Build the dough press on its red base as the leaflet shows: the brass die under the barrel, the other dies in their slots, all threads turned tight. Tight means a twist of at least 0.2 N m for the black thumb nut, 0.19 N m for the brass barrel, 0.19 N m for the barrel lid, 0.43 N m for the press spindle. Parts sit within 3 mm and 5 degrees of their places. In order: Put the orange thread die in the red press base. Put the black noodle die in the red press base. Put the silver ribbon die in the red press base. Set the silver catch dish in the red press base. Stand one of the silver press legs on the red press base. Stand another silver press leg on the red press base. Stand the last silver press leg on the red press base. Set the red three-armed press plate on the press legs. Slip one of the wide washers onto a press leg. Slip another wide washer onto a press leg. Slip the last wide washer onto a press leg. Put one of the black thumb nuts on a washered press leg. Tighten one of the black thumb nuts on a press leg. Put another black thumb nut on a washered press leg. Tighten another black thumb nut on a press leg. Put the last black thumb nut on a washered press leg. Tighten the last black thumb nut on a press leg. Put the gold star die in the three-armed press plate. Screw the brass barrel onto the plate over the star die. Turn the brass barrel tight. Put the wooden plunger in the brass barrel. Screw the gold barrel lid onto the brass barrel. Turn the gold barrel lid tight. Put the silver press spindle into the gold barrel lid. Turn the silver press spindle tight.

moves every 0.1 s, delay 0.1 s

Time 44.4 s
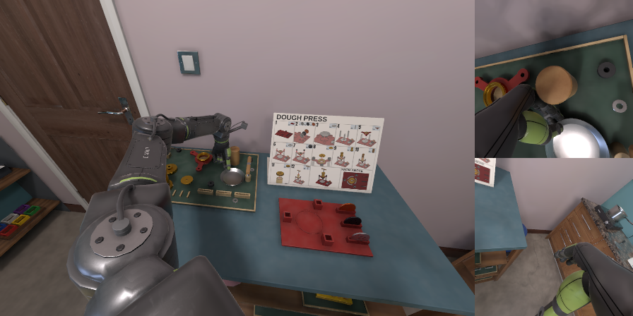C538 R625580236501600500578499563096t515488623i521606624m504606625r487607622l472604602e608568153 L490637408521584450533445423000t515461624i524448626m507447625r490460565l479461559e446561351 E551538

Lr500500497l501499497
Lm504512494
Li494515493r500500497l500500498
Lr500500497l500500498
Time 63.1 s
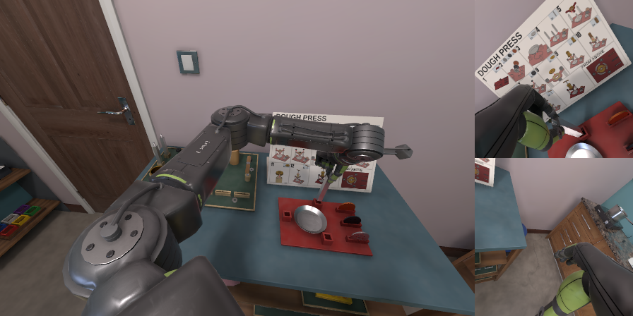C538 R625580236500600500578499563096t515488623i521606624m504606625r487607622l472604602e607568153 L574602357500600500488500401003t516467624i516443626m506455563r490457556l478458551e496555350 E551538

hold
hold
hold
hold
L497499500
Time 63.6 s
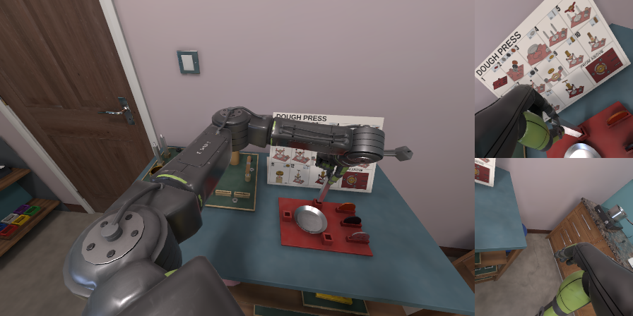C538 R625580236501600500578499563096t515488623i521606624m504606625r487607622l472604602e607568153 L574603357500600500488500401003t516467624i516443626m506455563r490457556l478458551e496555350 E551538

hold
hold
hold
L498501501500502498500
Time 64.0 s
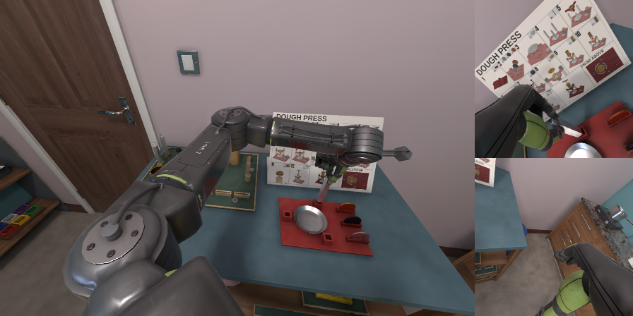C538 R625580236500600500578499563096t515488623i521606624m504606625r487607622l472604602e607568153 L574603357500600500488500401003t516467624i516443626m506455563r490457556l478458551e496555351 E551538

L497503502499503497500
L497503502499502498500
L499503501
L499506500
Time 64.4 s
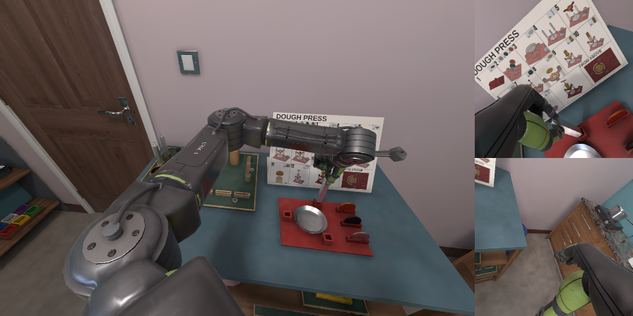C538 R625580236501600500578499563096t515488623i521606624m504606625r487607622l472604602e607568153 L574605358503600499485499401003t516467624i516443626m506455563r490457556l478458551e493556351 E551538

L499509499
L499510499
L499511500
L498511500
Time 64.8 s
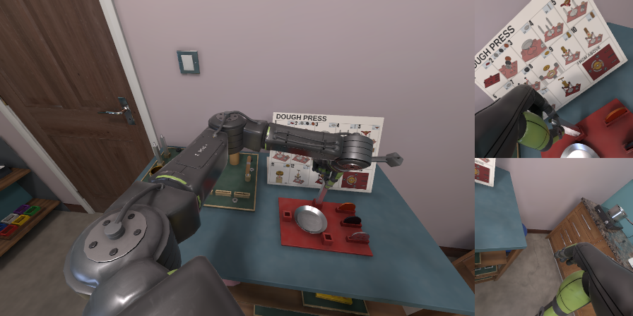C538 R625580236500600500578499563096t515488623i521606624m504606625r487607622l472604602e607568153 L574609358503600499485499401003t516467624i516443626m506455563r490457556l478458551e493558351 E551538

L499509500
L499505500t502473489i506528486
hold
hold
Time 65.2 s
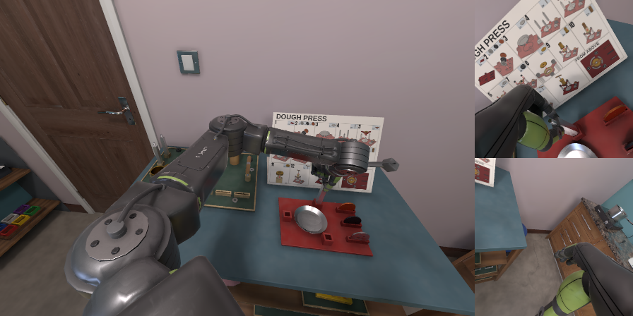C538 R625580236501600500578499563096t515488623i521606624m504606625r487607622l472604602e607568153 L574612358503600499485500401003t515467624i516443626m506455563r490457556l478458551e493560351 E551538

Lt501486496i502515495
Lt501500500i500501500
Lt501502500i500498500
L498498500t501504500i500496500
L498487500t500509500i499489499m500500502r500501502l500501501
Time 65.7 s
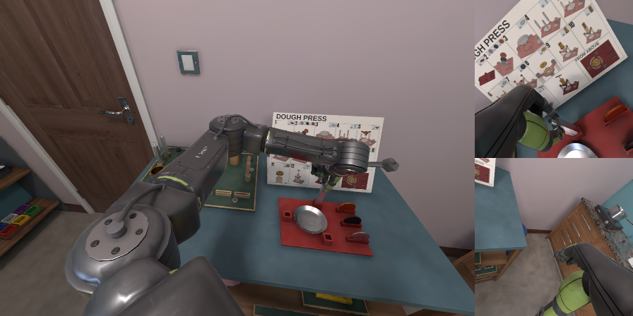C538 R625580236501600500578499563096t515488623i521606624m504606625r487607622l472604602e607568153 L574612358503600499485500401007t516470624i516440626m506455563r490457556l478458551e494560351 E551538

L498474500t499516500i499481499m500499504r500504503l501503503
L491472503t499511500i499486500m500501505r500501505l500501504e493485503
L481476506t500505500i500494500m500502507r500501503l500501503
L467483512m500502507r500499505l500499504
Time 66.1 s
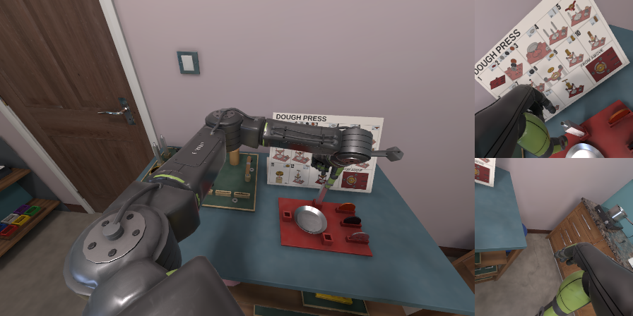C538 R625580236500600500578499563096t515488623i521606624m504606625r487607622l472604602e607568153 L571604359503600499485500401028t515483624i515423625m506455567r490459560l478460554e492557352 E551538

L455488516t500499500l501501504
L449491518m500500503r500499503l501501504
L448493519r500500502
L449495519500500501500e448498499
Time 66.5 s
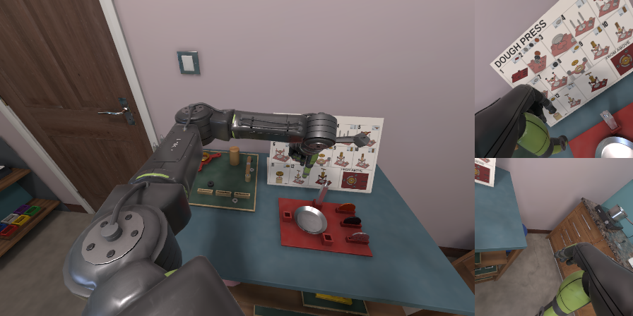C538 R625581236500600500578499563096t515488623i521606624m504606625r487607622l472604602e607568153 L552599365503600499485500401026t515482624i515424625m506457574r490458564l479461559e474555355 E551538

L450495518r500501501e450496495
L450495517r500501501
L449497518
L449497518500499500500
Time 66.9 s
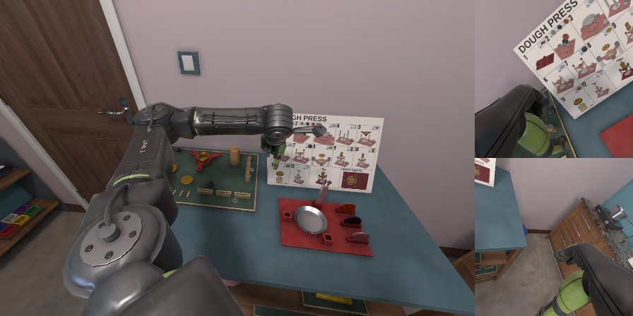C538 R625580236500600500578499563096t515488623i521606624m504606625r487607622l472604602e607568153 L530597374502600499485500401026t515482624i515424625m506457574r490460566l479461559e451554353 E551538

L448497518
L449497518500500501500
L449497518
L449498517
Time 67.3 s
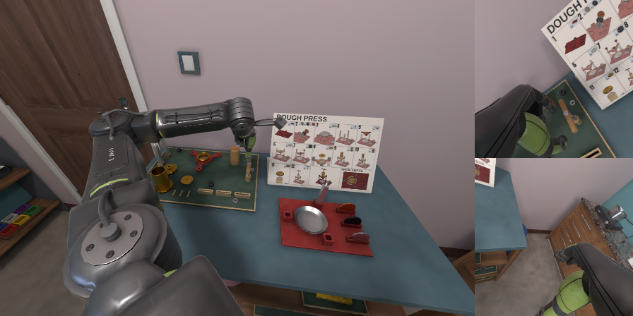C538 R625580236501600500578499563096t515488623i521606624m504606625r487607622l472604602e608568153 L508596382502600499485499401026t515482624i515424625m506457574r490460566l479461559e430555345 E551538

L449498517501499501500
L450498518
L450498518
Re500500501 L449499518e476504474
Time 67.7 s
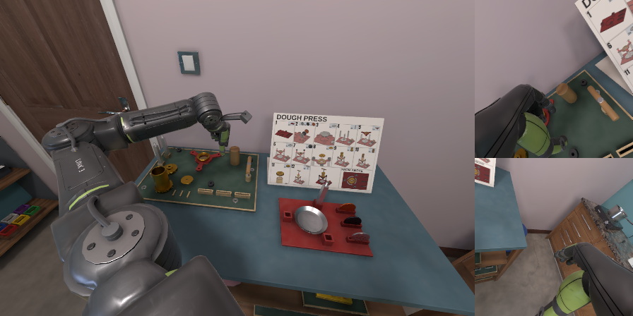C538 R626580236501600500578499563096t515488623i521606624m504606625r487607622l472604602e608568153 L486596390501600500486500401026t515482624i515424625m506457574r490460566l479461559e414556333 E551538

L449499517e480506476
L450499517500499500500
L449500517
L450500518
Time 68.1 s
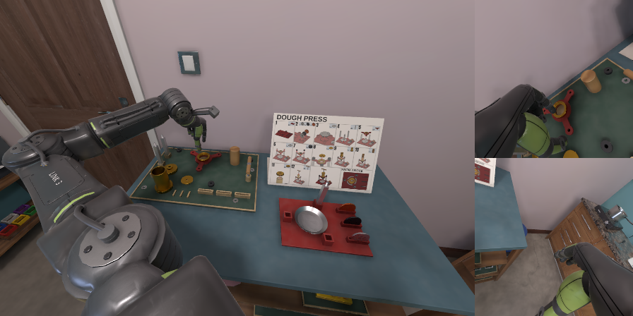C538 R626580236501600500578499563096t515488623i521606624m504606625r487607622l472604602e608568153 L463596398501600499486499401026t515482624i515424625m506457574r490460566l479461559e405557322 E551538

L450500518501500501500
L450501517e494503490
L450501517e496505493
L450502518e498504496
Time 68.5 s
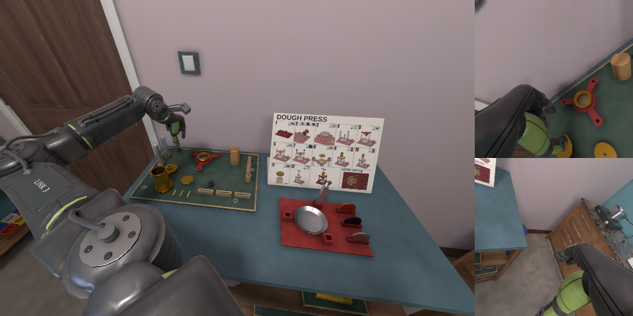C538 R626580236501600500578499563096t515488623i521606624m504606625r487607622l472604602e608568153 L441597406501600500486500401026t515482624i515424625m506457574r490460566l479461559e401558316 E551538

L450503518500499501500e500502499
L451505517e503502505
L453506516e504502506
L464509513e505503508
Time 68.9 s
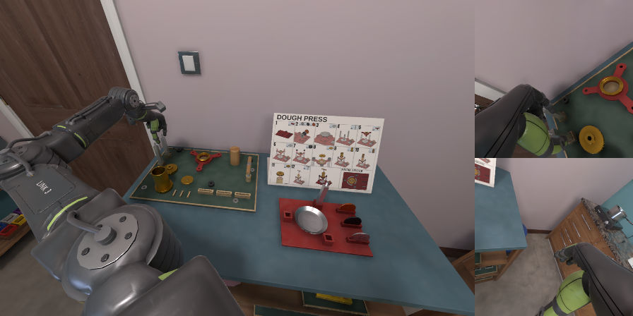C538 R626580236501600500578499563096t515488623i521606624m504606625r487607622l472604602e608569153 L419600414501600499487499401026t515482624i515424625m506457574r490460566l479461559e402560316 E551538

L476511508
L488505504
hold
hold
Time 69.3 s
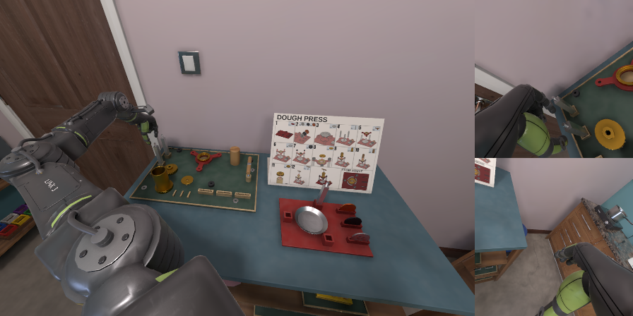C538 R626581236501600500578499563096t515488623i521606624m504606625r487607622l472604602e608568153 L409603417501600500487500401026t515482624i515424625m506457574r490460566l479461559e404561319 E551538

hold
hold
hold
L502499499
L503499499
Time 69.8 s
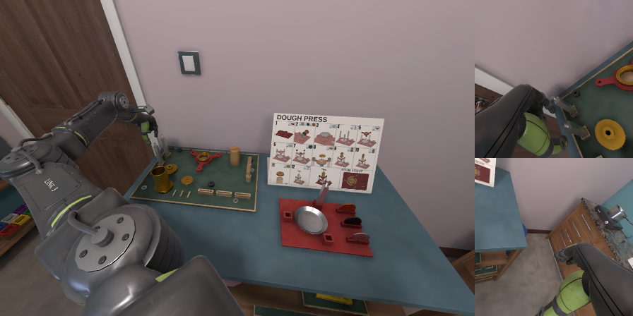C538 R626581236501600500578499563096t515488623i521606624m504606625r487607622l472604602e608568153 L409603418500600500487500401026t515482624i515424625m506457574r490460566l479461559e403561319 E551538

hold
hold
hold
L500506499t500495500i500505500
L500513499
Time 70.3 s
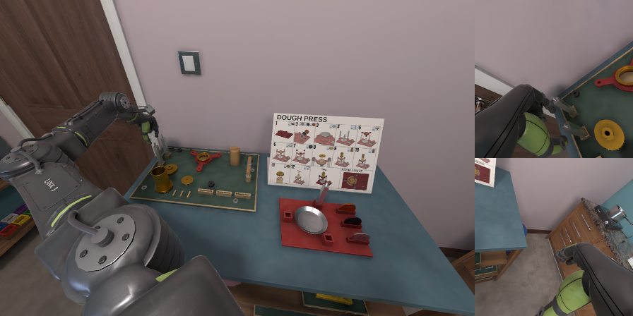C538 R626581236501600500578499563096t515488623i521606624m504606625r487607622l472604602e608568153 L410603417500600500487500401026t515482624i515424625m506457574r490460566l479461559e403561319 E551538

L500516499t500495500i500505500
L501516499t500496500i500505500
L501515499t500496500i500505500
L501512500t500496500i500505500
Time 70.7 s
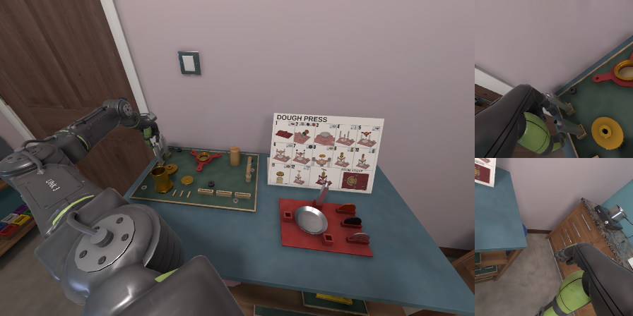C538 R626581236501600500578499563096t515488623i521606624m504606625r487607622l472604602e608568153 L410611417500600500487500401018t515477624i515430625m506457574r490460566l479461559e403561319 E551538

L500506500t500496500i500505500
L501501499t500496500i500505500
L501499499t500496500i500505500
Lt500496500i501506500
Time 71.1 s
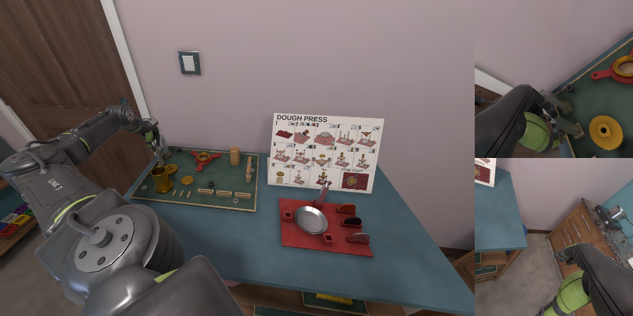C538 R626581236501600500578499563096t515488623i521606624m504606625r487607622l472604602e608568153 L410614417500600500487500401010t515472624i515436626m506457574r490460566l479461559e403562319 E551538

Lt500496500i501506500
Lt500495500i501506500
Lt500494498i500506498
Lt501484494i502516493m500500497r500500498l500499498
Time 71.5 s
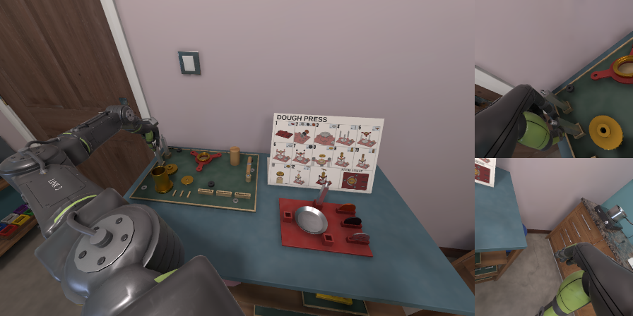C538 R626581236501600500578499563096t515488623i521606624m504606625r487607622l472604602e608568153 L410614417500600500487500401005t515469625i516441626m506457574r490460566l479461559e403562319 E551538

Lt503474490i505525488r500500497l501500497
Lt503472488i505526487m500500497r500500497l501500497
Li505526487m500500497r500500497l501499497
Lm500500497r500500497l501500498
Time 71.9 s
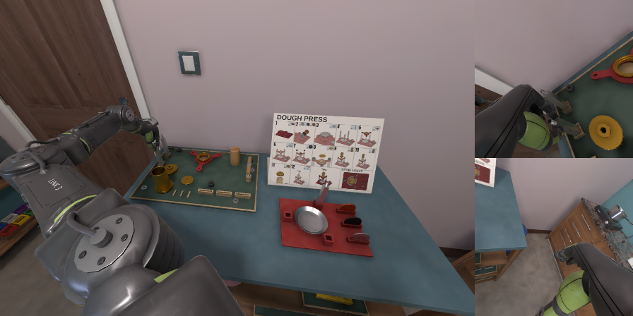C538 R626581236501600500578499563096t515488623i521606624m504606625r487607622l472604602e608568153 L410614417500600500487500401003t515467624i516442625m506457571r490460563l479461557e403562319 E551538

Lt503473489m500500497r500500497l500500498
Lm500500497r500500497l500500498
hold
L500498499m500500497r500499497l500499498
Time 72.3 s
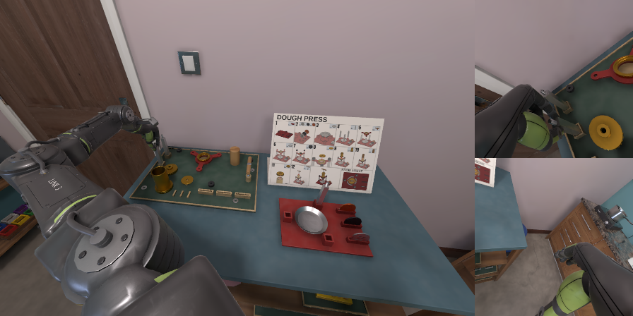C538 R626581236501600500578499563096t515488623i521606624m504606625r487607622l472604602e608568153 L410614417500600500487500401002t515467624i517442625m506456567r490460559l479460554e403562319 E551538

hold
Lm500500497
Lm500499498r499499499l500499499
hold
L501492499
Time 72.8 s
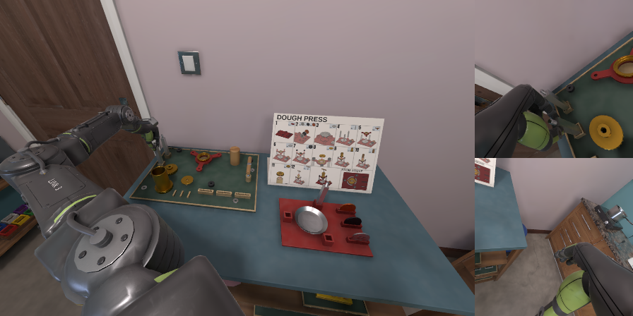C538 R626581236501600500578499563096t515488623i521606624m504606625r487607622l472604602e608568153 L410614417500600500487500401002t515467624i517442625m506456564r490459557l479459552e403562319 E551538

L501480499r500498499
L507474495
L518477489
L530482483
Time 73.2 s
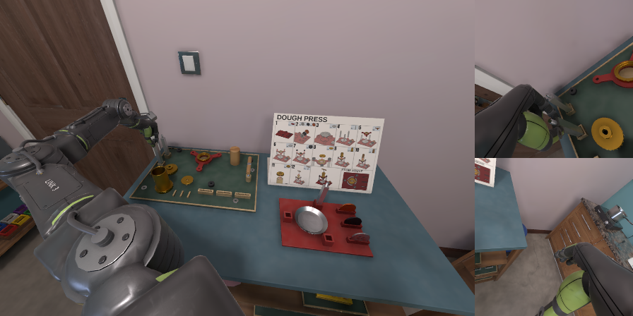C538 R626581236501600500578499563096t515488623i521606624m504606625r487607622l472604602e608568153 L411608417500600500487500401003t515467624i517442625m506455563r490457556l478459551e403561318 E551538

L540486478
L545489475e494500489
L547492474
L548493474
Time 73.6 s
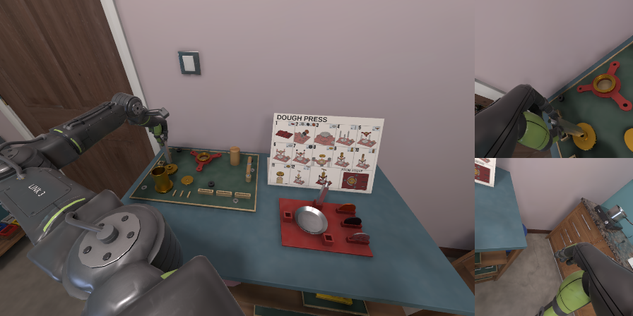C538 R626581236501600500578499563096t515488623i521606624m504606625r487607622l472604602e608568153 L427602408500600500487500401003t515467624i517442625m506455563r490457556l478459551e399559312 E551538

L548494474
L547495474
L547496474e504501507
L547496474e505502510
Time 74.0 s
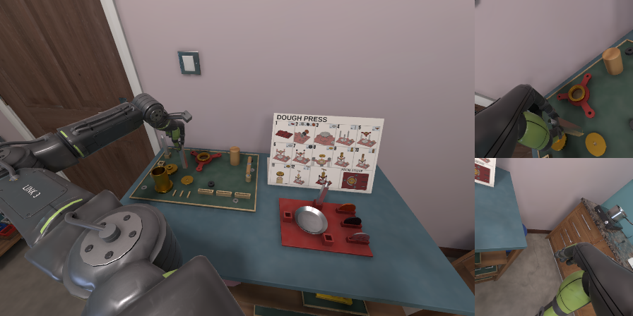C538 R626581236501600500578499563096t515488623i521606624m504606625r487607622l472604602e608568153 L447600397500600500487500401003t515467624i517442625m506455563r490457556l478459551e399558311 E551538

L548496474e507499514
L547496474t504473489e510498517
L548497473e512499521
L547498474
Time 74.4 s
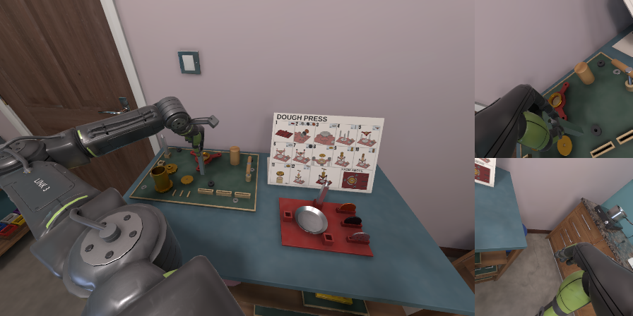C538 R626580236501600500578499563096t515488623i521606624m504606625r487607622l472604602e608568153 L468598385500600500487500401003t515467624i517442625m506455563r490457556l478459551e402557317 E551538

L547498474
L547498474
L547498473
L547499474
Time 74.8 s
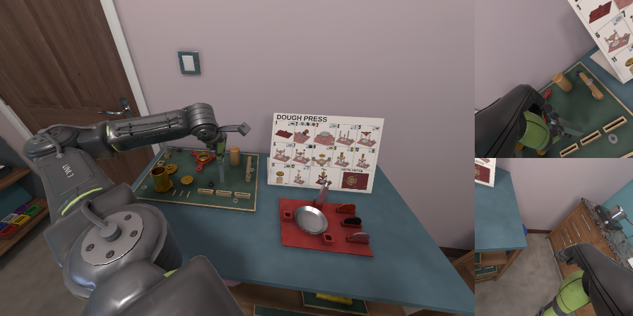C538 R626580236501600500578499563096t515488623i521606624m504606625r487607622l472604602e608568153 L489598374500600500487500401003t516467624i517442625m506455563r490457556l478459551e411556330 E551538

L547499474
L547500473
L547500473e552498528
L547501473500500499500e555497525
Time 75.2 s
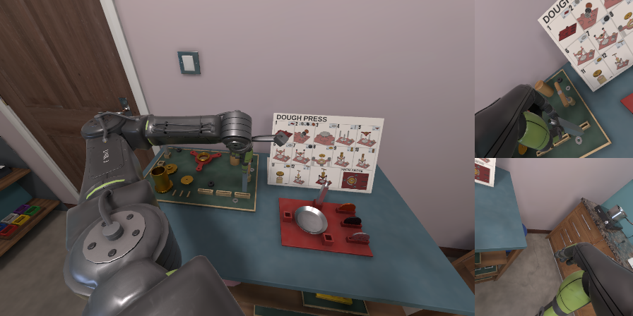C538 R625580236501600500578499563096t515488623i521606624m504606625r487607622l472604602e608568153 L509598363499600500487500401003t516467624i517442625m506455563r490457556l478459551e430556345 E551538

L546501474e558496520
L545503474
L545505474
L538508477
